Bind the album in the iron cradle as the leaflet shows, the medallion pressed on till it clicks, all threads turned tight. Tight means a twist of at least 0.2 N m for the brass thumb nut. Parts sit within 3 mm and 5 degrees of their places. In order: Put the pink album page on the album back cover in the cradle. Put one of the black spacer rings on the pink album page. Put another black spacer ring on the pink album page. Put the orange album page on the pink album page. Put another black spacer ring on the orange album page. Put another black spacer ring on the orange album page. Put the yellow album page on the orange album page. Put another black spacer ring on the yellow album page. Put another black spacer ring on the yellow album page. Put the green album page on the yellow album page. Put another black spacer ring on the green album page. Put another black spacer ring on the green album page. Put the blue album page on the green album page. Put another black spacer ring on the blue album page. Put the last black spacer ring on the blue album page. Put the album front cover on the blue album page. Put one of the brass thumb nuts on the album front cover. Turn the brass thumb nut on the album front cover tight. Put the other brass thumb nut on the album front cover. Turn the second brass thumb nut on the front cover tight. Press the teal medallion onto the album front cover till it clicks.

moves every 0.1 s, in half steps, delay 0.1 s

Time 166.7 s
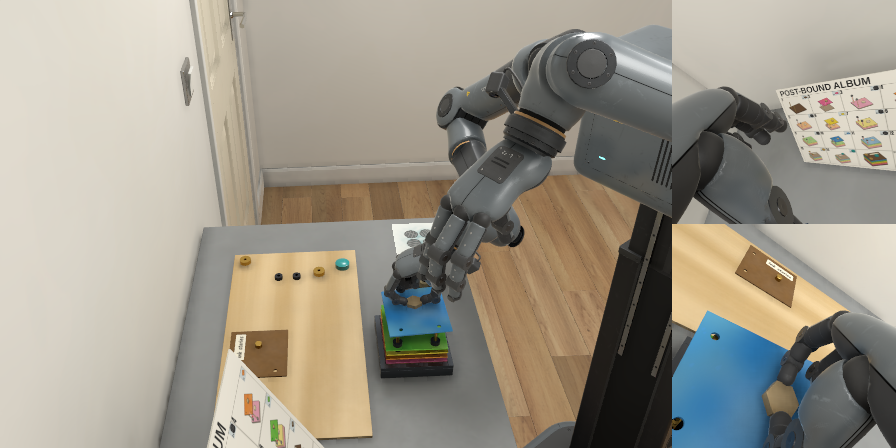C535 R530723503500600500401500516013t517525608i525563610m506545563r486543557e563667590 L536621406501600500578499562096t517513622i529394623m506393625r482393621e637593391

hold
hold
R498500500500504502500
R496500500500508502500
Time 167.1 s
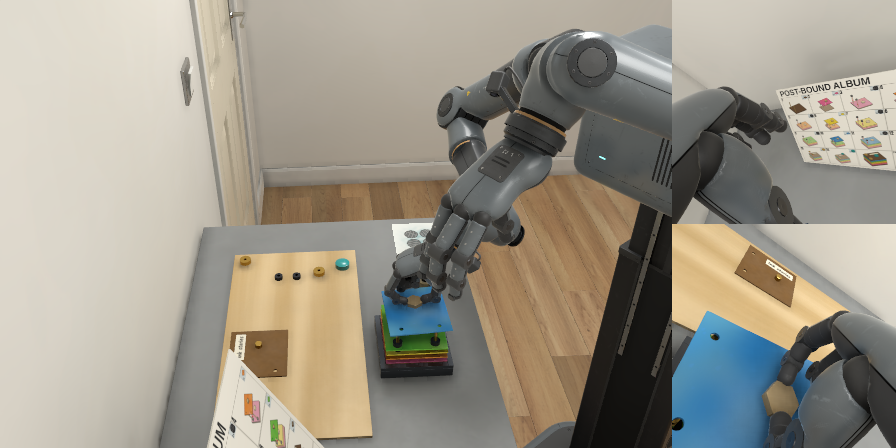C535 R530723503499600500401499517013t517525608i525563610m506545563r486543557e563668590 L536621406501600500578499562096t517513622i529394623m506393625r482393621e637593391

R496502500500508502500
R498504500
R500504500
R500506500
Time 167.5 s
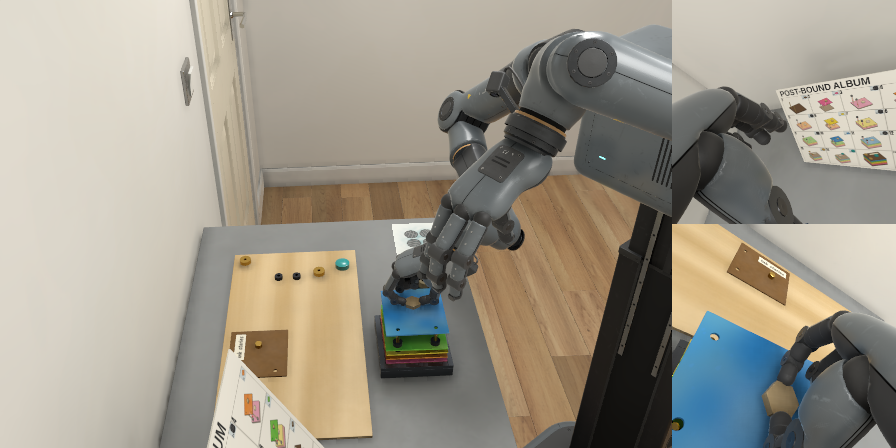C535 R529724503498600500402498520013t517525608i525563610m506545563r486543557e563669588 L536621406501600500578499562096t517513622i529394623m506393625r482393621e637593391

R500508500
R502508500
R502508500
R500510500
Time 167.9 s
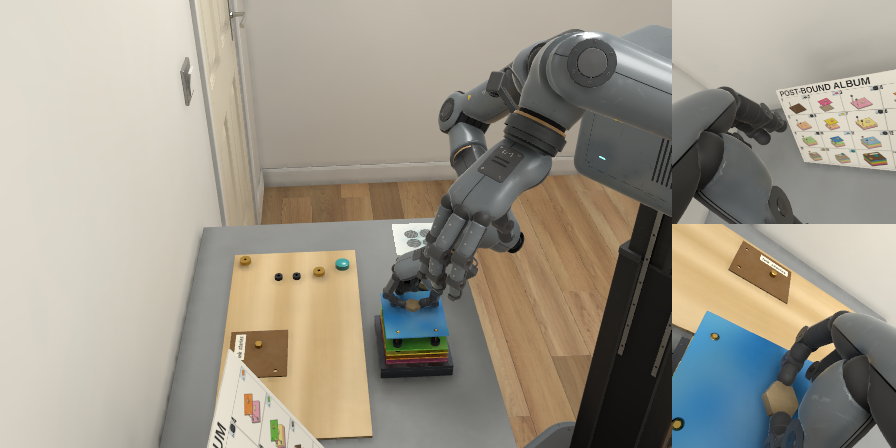C535 R529726503498600500402498520013t517525608i525563610m506545563r486543557e564669588 L536621406501600500578499562096t517513622i529394623m506393625r482393621e637593391

R500506500
hold
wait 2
R502502500
R500506500
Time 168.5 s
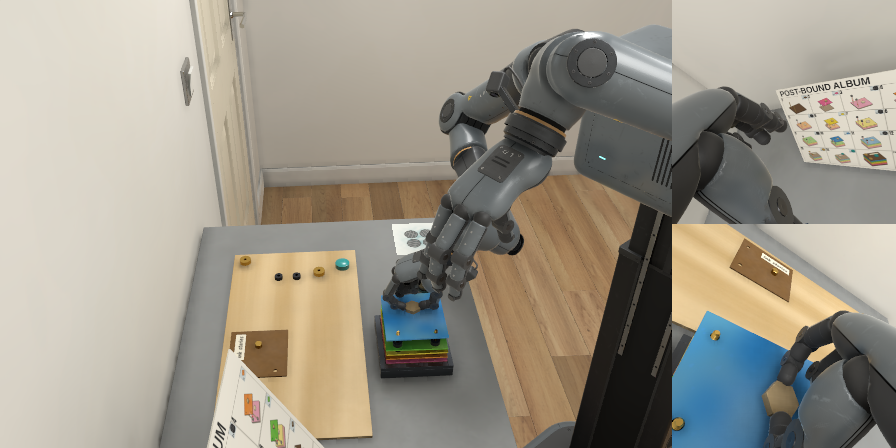C535 R529727503498600500402498520013t517525608i525563610m506545563r486543557e564670588 L536621406501600500578499562096t517513622i529394623m506393625r482393621e637593391

R500508500
R500506500
R500506500
R500508500
